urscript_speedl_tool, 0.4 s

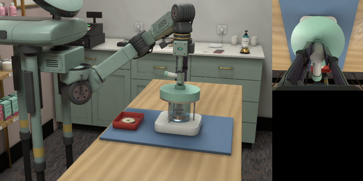R 172 346 1369, 0 100 1, -26 1 -97, 27. Base. Camera 564, 0 28 96, 100 0 0

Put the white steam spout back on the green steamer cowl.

speedl(in_tool([0.000, 0.000, 0.000, 0.00, 0.00, 0.00]), a=5)
rq_move(149)
set_base([0.000, 0.000, 0.000])
